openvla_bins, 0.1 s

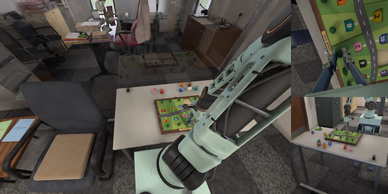R 301 167 681, 0 63 77, -13 -77 63, 18. Base. Camera 1411, 0 -64 -77

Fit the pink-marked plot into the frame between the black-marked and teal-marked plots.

128 128 128 128 128 128 70 128 128 128
